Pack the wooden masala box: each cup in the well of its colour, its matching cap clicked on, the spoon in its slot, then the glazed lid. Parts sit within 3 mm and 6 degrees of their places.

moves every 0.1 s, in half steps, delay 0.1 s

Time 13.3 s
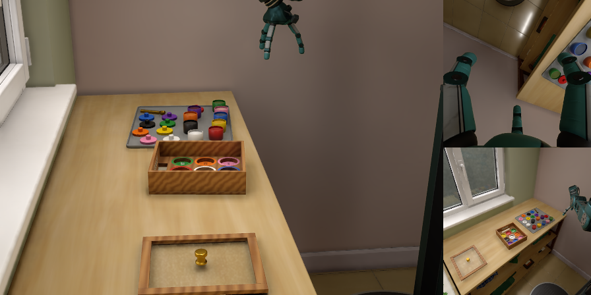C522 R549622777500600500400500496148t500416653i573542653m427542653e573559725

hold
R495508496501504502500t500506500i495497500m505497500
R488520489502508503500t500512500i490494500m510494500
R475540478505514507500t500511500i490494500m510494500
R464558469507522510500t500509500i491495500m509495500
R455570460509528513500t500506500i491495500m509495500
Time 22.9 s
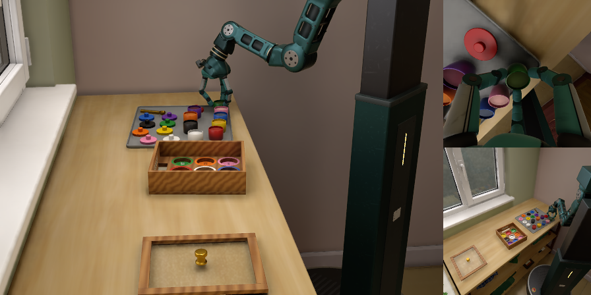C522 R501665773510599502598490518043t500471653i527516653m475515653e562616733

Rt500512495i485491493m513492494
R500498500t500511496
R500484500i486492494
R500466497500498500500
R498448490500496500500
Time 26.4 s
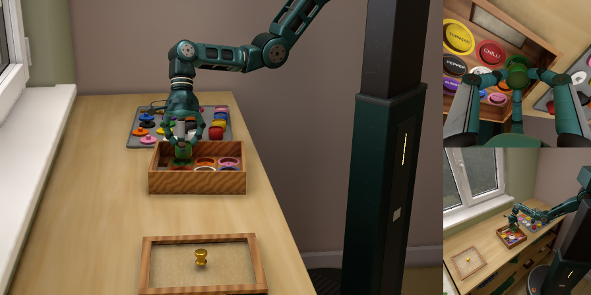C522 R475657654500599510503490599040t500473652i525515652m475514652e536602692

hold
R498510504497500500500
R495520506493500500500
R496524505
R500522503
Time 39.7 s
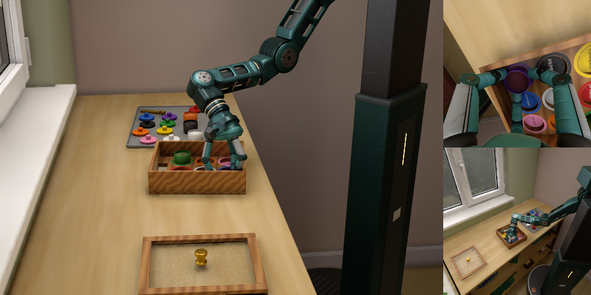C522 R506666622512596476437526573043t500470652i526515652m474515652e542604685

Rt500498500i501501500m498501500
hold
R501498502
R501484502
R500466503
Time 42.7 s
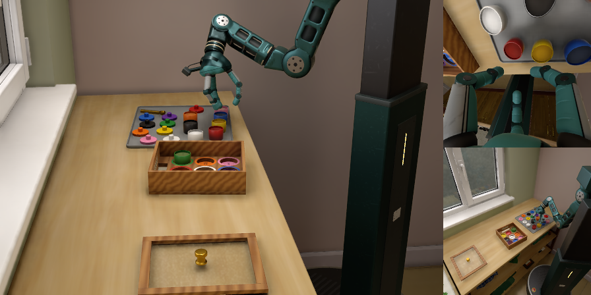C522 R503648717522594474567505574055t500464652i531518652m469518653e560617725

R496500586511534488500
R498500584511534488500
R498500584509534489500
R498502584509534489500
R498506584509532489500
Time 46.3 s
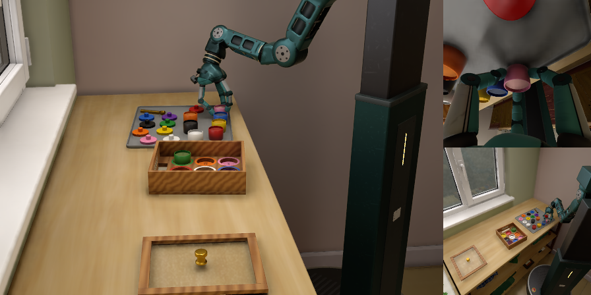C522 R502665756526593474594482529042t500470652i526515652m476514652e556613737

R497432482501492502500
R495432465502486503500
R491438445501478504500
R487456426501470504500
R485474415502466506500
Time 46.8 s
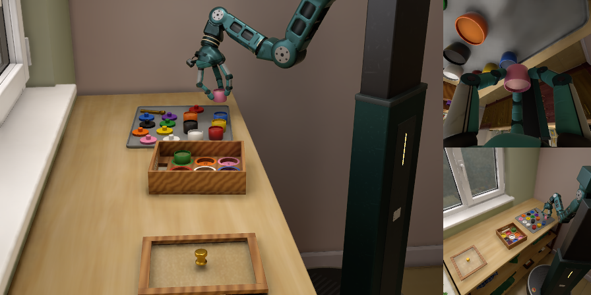C522 R500649745527594480588484544042t500470652i526515652m476514652e554613733

R486488410502462506500
R489496410501462504500
R491500411501462504500
R493500412501464504500
R494500411502464503500
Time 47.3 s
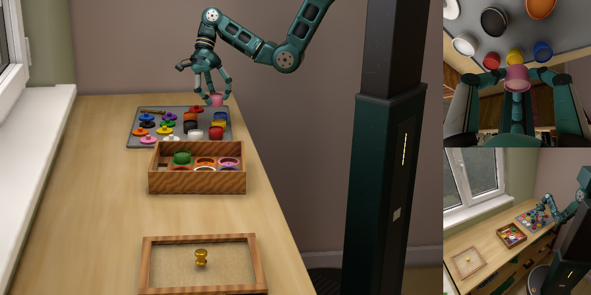C522 R497647721527596491569487571042t500470652i526515652m476514652e553614723

R496500410501462502500
R497500412501462502500
R500498412500464500500i487491494m512493495
R505500413502464499500i487491494
R508500414502462499500i487491494
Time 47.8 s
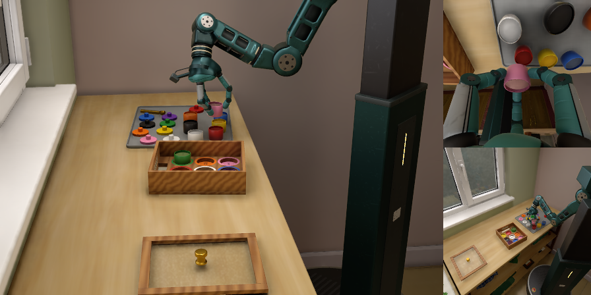C522 R497647698528596503541485590042t500470652i526515652m475514652e550614714

R510498413500462497500i487491494
R511498412500462497500i487491494
R513500413502464496500i487491495
R514500415501464494500t500511496i487491495
R518500414500464493500i487491494
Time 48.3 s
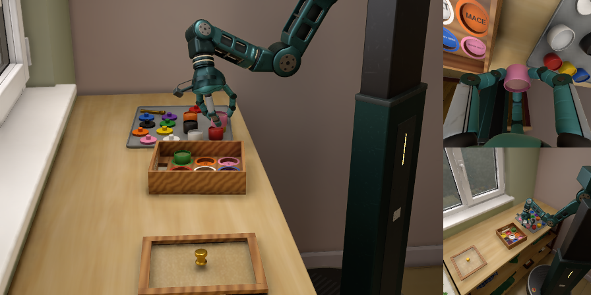C522 R501647675528595515507482598042t500470652i526515652m475514652e546611702

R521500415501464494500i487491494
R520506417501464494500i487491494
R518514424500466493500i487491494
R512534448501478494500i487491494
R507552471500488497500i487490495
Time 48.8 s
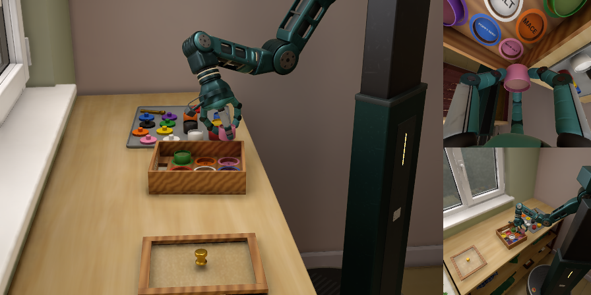C522 R506651655527593525476481595042t500470652i526515652m475514652e542606690

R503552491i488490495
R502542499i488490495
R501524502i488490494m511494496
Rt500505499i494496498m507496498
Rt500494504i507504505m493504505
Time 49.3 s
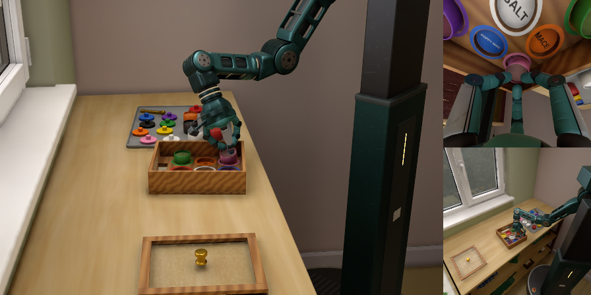C522 R506660654527593526474481595015t500482648i513507647m487507647e543606689

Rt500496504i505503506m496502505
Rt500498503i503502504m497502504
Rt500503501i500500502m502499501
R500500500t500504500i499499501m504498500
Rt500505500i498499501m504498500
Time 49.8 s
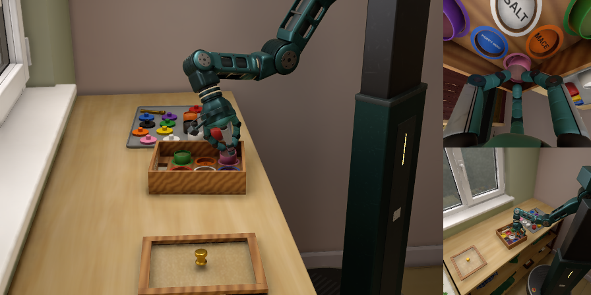C522 R506660654527593526474481595020t500480652i515509651m485509652e543606689

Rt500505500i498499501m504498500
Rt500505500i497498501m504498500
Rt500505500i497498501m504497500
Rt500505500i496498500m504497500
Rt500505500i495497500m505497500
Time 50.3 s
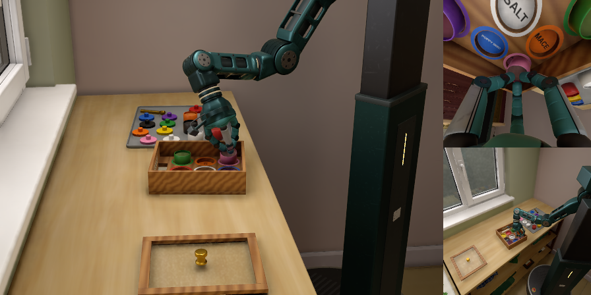C522 R506660654527593526474481595007t500488652i511506653m490505653e543606689

Rt500505500i495497500m505497500
Rt500495500i504502500m495503500
R499496498503500500500t500489500i510506500m489506500
R499492496506502498500t500484499i514508499m485509499
R500492493507504500500t500483500i516509500m484509500
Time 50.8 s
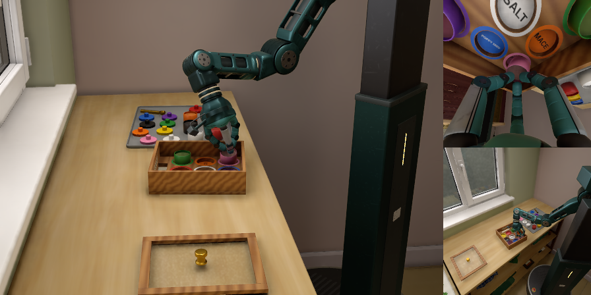C522 R506659654528592527475480595021t500480652i516509653m484509653e542605688

R500492493507502500500t500485500i514508500m486508500
R498492494509502499500
R498494494506502498500m495503500
hold
hold
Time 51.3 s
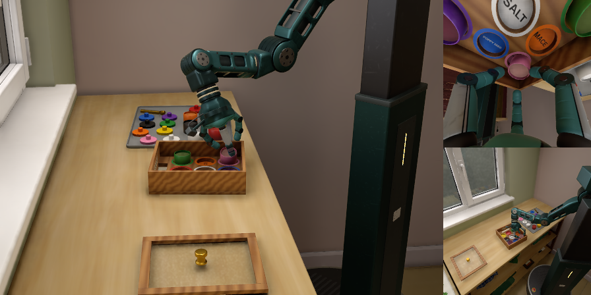C522 R506657652529590532477475594053t500465652i530517653m470517653e541603686

hold
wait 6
R500508503
R501518504502500499500
R500526507
R499528508
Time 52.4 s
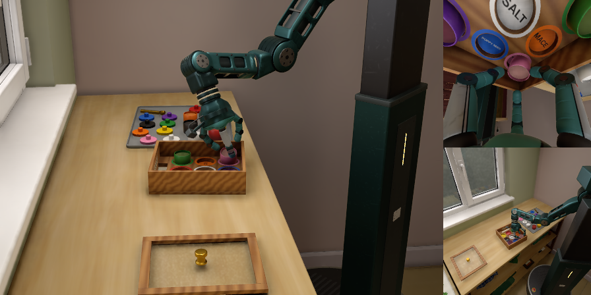C522 R506660653529590532477474594053t500465652i530517653m470517653e540603686

R499526508
R499522506500500500500
hold
R500504500
hold
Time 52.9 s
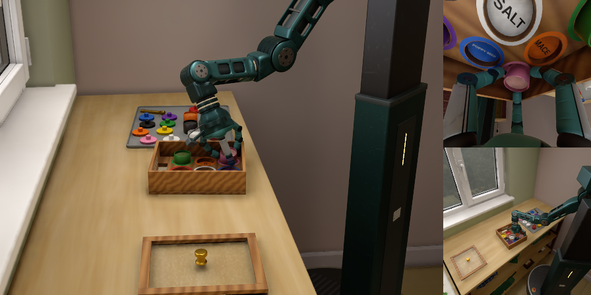C522 R505665654530590532477474594052t500466652i530517653m470517653e540603686

Rt500504500i495497500m505497500
Rt500504500
Rt500504500
Rt500504500i495497500m502499500
Rt500503499i495497498m505497498
Rt500507498i490494496m511494496
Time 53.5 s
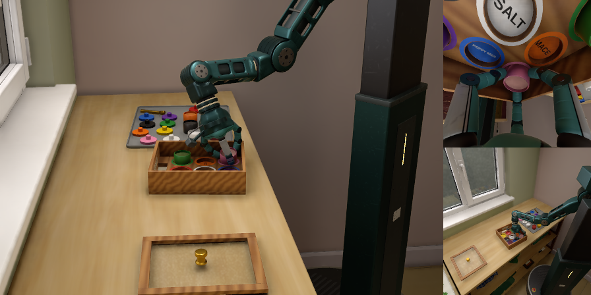C522 R506665654530590532477474594044t500470653i526515653m473516653e540603687

Rt500510496i486492493m516491493
Ri487492494
R500498500t500510496m514492494
R500498500496500498500
R502498499492500499500
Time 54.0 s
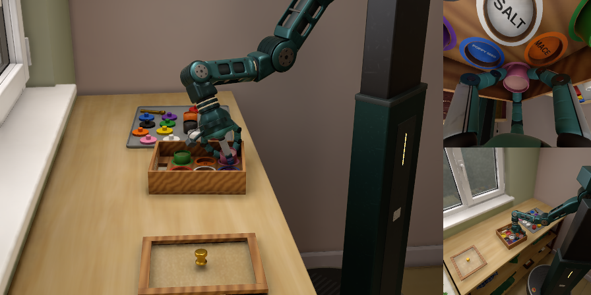C522 R506665654530590532476474594041t500470652i525514652m475515652e540603687

R500498500490502500500
R500498500492502499500
R500498500491500497500
R502500499491500497500
R500500500490500500500
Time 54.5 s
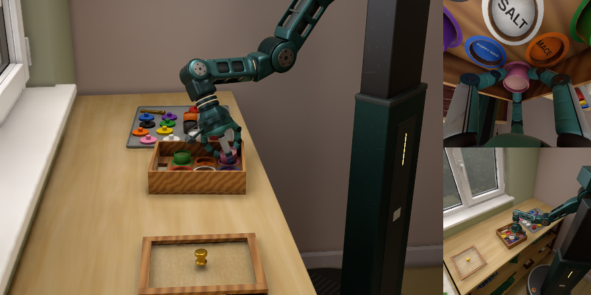C522 R506665654532592524477483596041t500470652i525514652m475515652e541604689

R500502500490500500500
R500502500492500499500
R502500499494500499500
R502500499
hold
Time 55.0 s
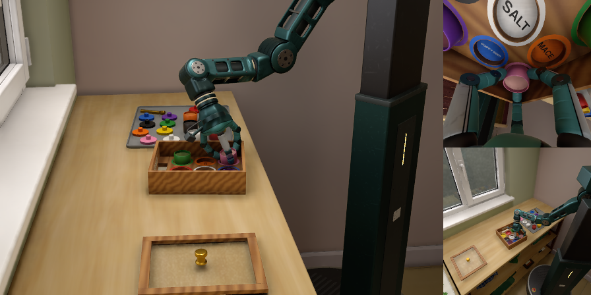C522 R506665653532593518477490597041t500471652i525514652m475515652e541605691

hold
R500502500
R499504498t500508498i491494497m510494497
Rt500503499i497498499m503498499
Rt500499500i501500500m499500500
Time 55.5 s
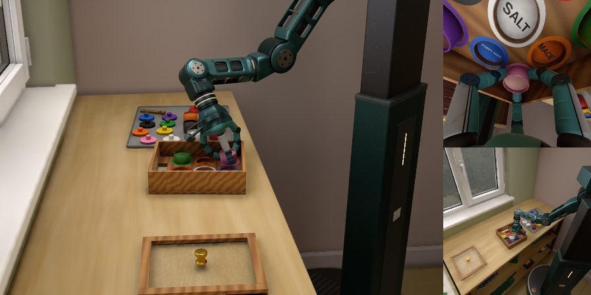C522 R505666653532593518477490597042t500470652i525514652m475515652e541605691

Rt500499500i501501500m499501500
Rt500498500i501501500m499501500
Rt500498500i502501500m498501500
R500500500499500498500
hold
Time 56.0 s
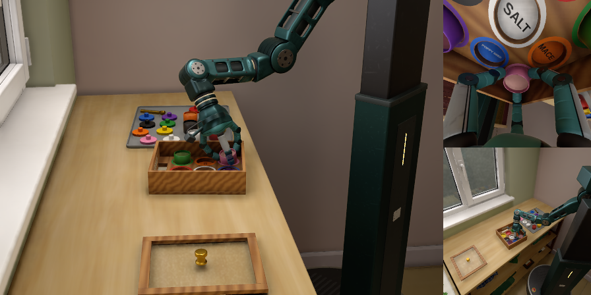C522 R505666653533593518476490597047t500467652i527515652m472516652e541605691

hold
Rt500501500i502501500
R500500500
hold
hold
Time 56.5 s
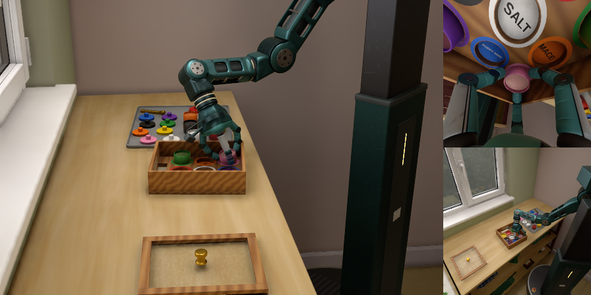C522 R505666653533593517476490597048t500468652i528516652m471516652e540605691

hold
hold
hold
R500500500
hold
hold
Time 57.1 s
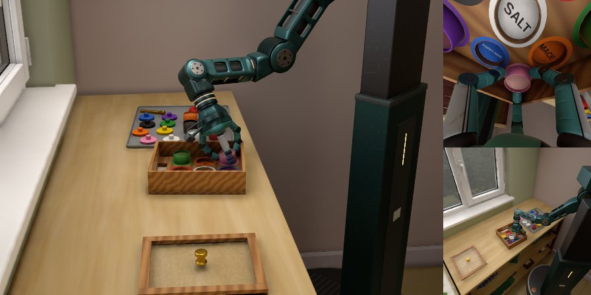C522 R505665653533593517476490597048t500468652i528516652m471517652e540605691

Ri500500501
Rm501500500
R500494500t500498500i502501501m499501500
R500486500
R500474500t500498500i503502500
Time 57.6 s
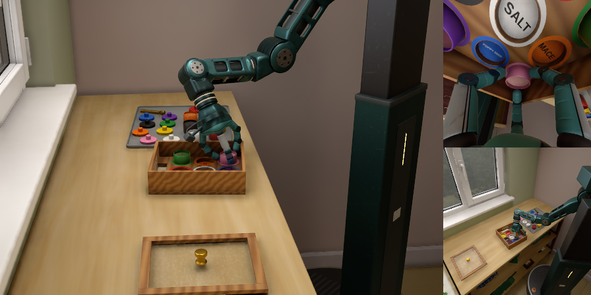C522 R505664653533593517476490597051t500467652i529517653m471517652e540605691

R500466500t500498500i502501500m499501500
R500466500
R500472500m499501500
R500482500
R500492500t500499500
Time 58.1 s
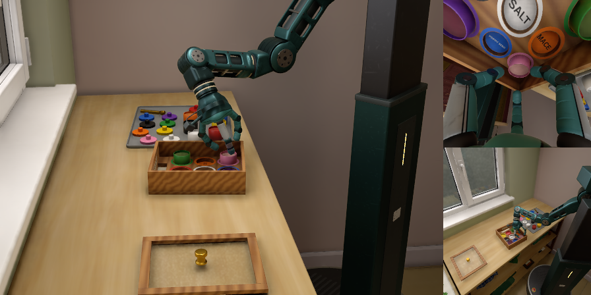C522 R505657653533593517476490597054t500465652i531518653m469518652e540605691

hold
hold
R500484507501502502500
R499470516500508503500
R500466539498518504500
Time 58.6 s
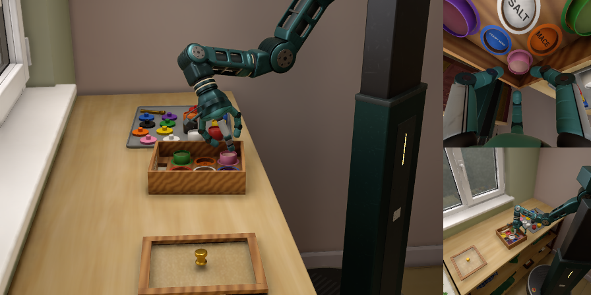C522 R505653654532593516479490597055t500464652i531518653m469518652e541606692

R500470563498526504500
R499478579499534506500
R498486584497536507500
R498494584499538508500
R498498584500538507500
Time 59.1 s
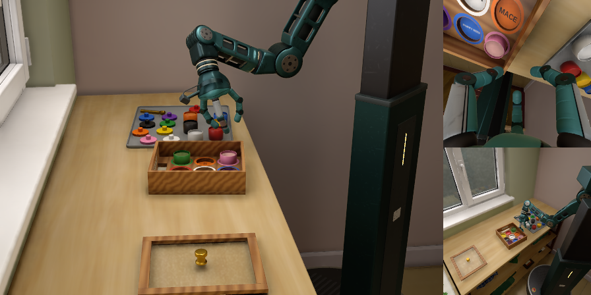C522 R504648674529595504509493599055t500464652i531518653m469518652e549613705

R498500584499536506500
R498500584497536507500
R498500584499536508500
R500500583500536507500
R500500583500536507500
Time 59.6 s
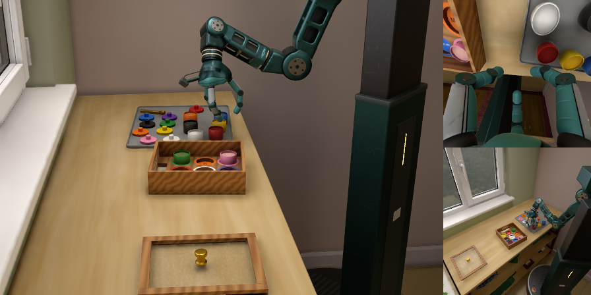C522 R503648696523597493542496591055t500464652i531518653m469518652e558617715

R498500584499538508500
R498500584499538508500
R500502583499536508500
R500502583500536507500
R500502583499536506500
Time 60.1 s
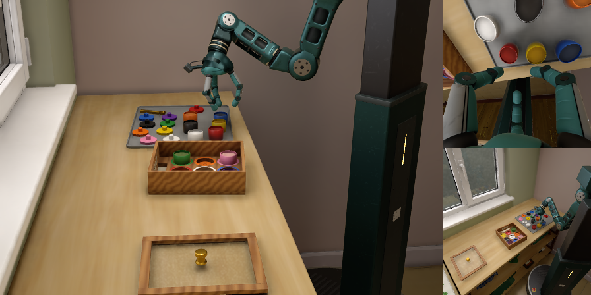C522 R503648718512598485571502571055t500464652i531518653m469518652e566619721

R498504584497536507500
R498512582499536508500
R499522579500536507500
R499532569499532506500
R500538546501520504500
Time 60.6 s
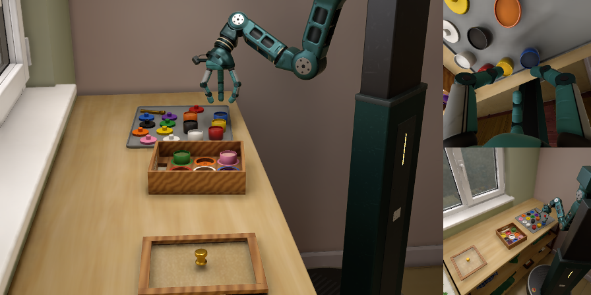C522 R502653739500598480589509544055t500464652i531518653m469518652e570619724

R500536522502510503500
R500522507
R498508501
hold
hold
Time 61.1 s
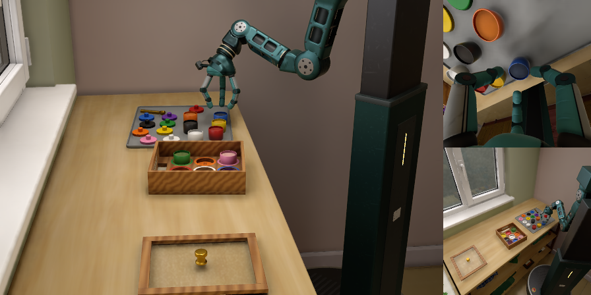C522 R501658742498598481591510540055t500464652i531518653m469518652e571620724

R500508500
R502518499
R500528497
R499534498
R499530498
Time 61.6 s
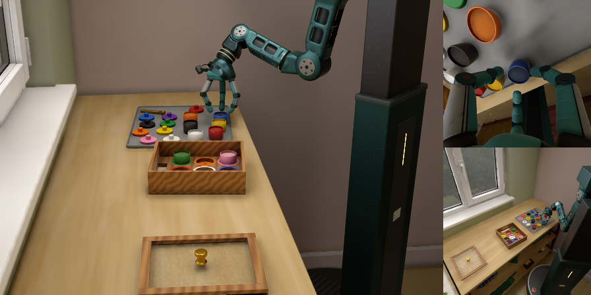C522 R501663741498598481591510540055t500464652i531518653m469518652e572620723

R499522498
R500512500500500500500
hold
hold
Rt500502500i497498500m502499500
Rt500504500i495497500m504498500
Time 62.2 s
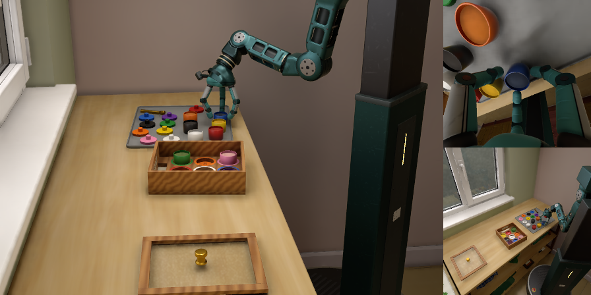C522 R501666741498598481591509540054t500464652i530518653m469518652e573620723

Rt500504500m504498500
Rt500504500i495497500m504498500
Rt500504501i495497500m504498500
Rt500504501i498499500m504497500
Rt500503499i495497498m505497498
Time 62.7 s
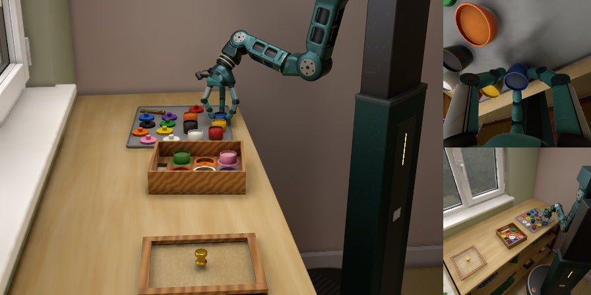C522 R501666741498598481591510540044t500469653i525515653m473515653e573620723

Rt500507497i489494495m510494496
R500498500t500510495i485491493m514492493
R500484500i486492494m513492494
R499466498t500510496
R499448491500496500500
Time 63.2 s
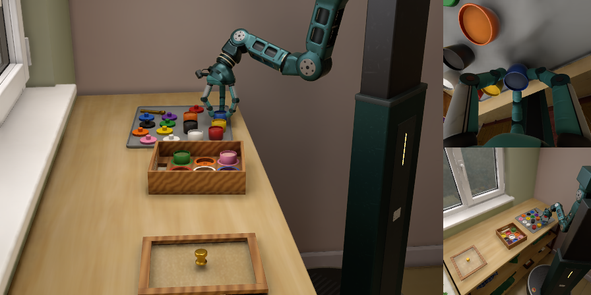C522 R501663741498598481591510540041t500470652i524514652m475514652e573620723

R501434480500490500500
R501432463500484500500
R501440446499476498500
R501454428499468498500
R500468420500464500500
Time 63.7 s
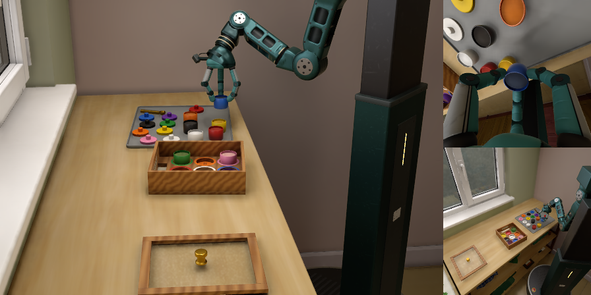C522 R502647730502598482582509556041t500470652i524514652m475514652e569619723

R502482416498464501500
R502492416497464500500
R503498417499462498500
R502500418500462500500
R500500417498462501500i488492495m511492496
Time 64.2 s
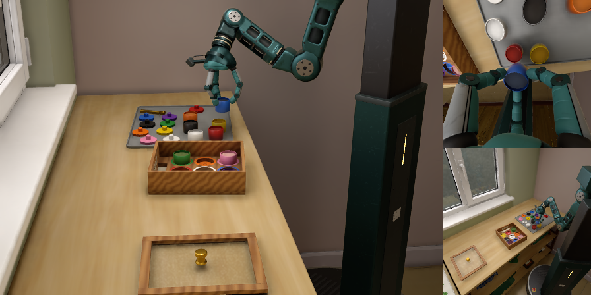C522 R503645708508598484559509580041t500470652i524514652m475514652e566619719

R502500416497464500500
R502500416499464498500
R502498416500462500500
R503498417498462501500i488492494m512492495
R502498418497464500500i488492494m512492495
